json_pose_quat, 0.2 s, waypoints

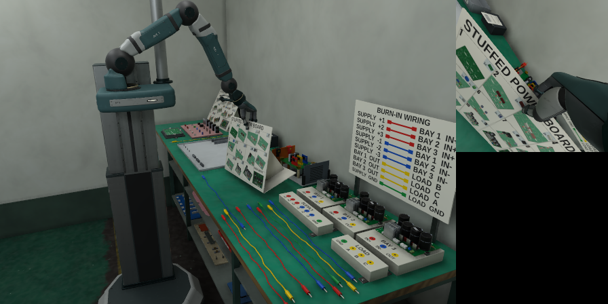R 2 568 1090, 15 -1 -99, -29 96 -5, 0, tips 17 38 124, 23 51 125, 6 49 125. Base. Camera 1537 37 1527, -91 25 -33, 27 96 -3
{"arm": {"position": [0.002, 0.568, 1.090], "rotation": [0.075, -0.147, 0.986, -0.015], "gripper": 0.000, "thumb": [0.017, 0.038, 0.124], "index": [0.023, 0.051, 0.125], "middle": [0.006, 0.049, 0.125]}, "base": [0.000, 0.000, 0.000]}

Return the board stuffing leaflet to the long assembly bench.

{"arm": {"position": [-0.001, 0.567, 1.086], "rotation": [0.075, -0.149, 0.986, -0.014], "thumb": [0.020, 0.062, 0.113], "index": [0.020, 0.037, 0.118], "middle": [0.005, 0.038, 0.119]}}
